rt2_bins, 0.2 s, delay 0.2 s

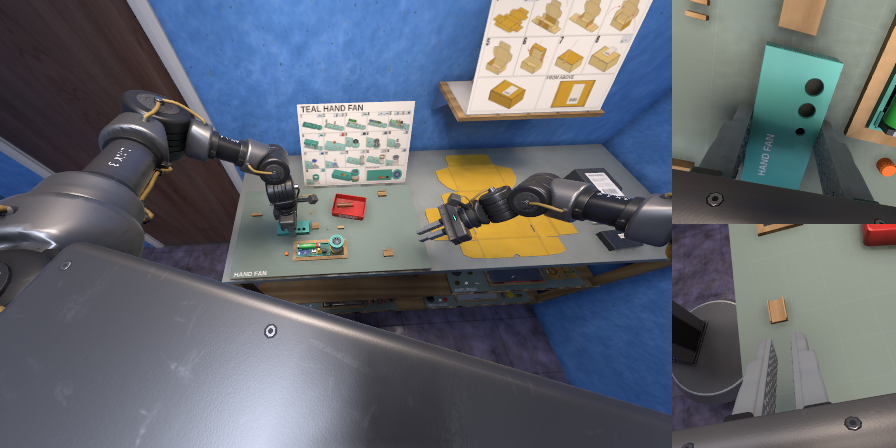R 497 -149 120, -22 67 -71, 95 32 0, 13. L 462 271 32, 0 0 -100, -94 -33 0, 48. Base. Head 15 59. Camera 116 18 721, 50 14 -86, 27 -96 0

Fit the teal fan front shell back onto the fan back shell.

0 128 128 128 128 128 128 224 128 128 132 128 128 128 172 128 128 128 128 128
